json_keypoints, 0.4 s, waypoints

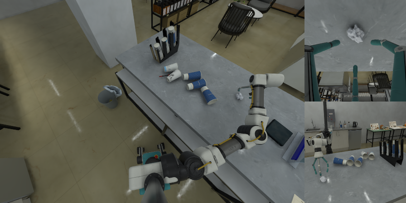R 490 -918 997, 23 -37 -90, 97 9 21, 100, tips 0 -56 199, 49 29 199, -49 28 199. Base. Head -9 63. Camera 141 -23 1764, 45 -6 -89, -15 -99 -1
{"arm": {"points": [463.0, -874.0, 1105.1, 432.0, -923.5, 984.3, 548.8, -913.2, 1009.7], "thumb": [0.0, -56.0, 198.9], "index": [48.9, 28.7, 199.2], "middle": [-48.8, 28.5, 199.4]}, "base": [0.0, 0.0, 0.000], "head": [-0.152, 1.100]}

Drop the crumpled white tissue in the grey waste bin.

{"arm": {"points": [464.5, -870.7, 1042.4, 433.5, -920.2, 921.6, 550.3, -909.9, 946.9], "index": [49.3, 28.9, 199.3], "middle": [-48.5, 28.4, 199.4]}, "base": [0.1, -0.1, 0.000], "head": [-0.152, 1.098]}
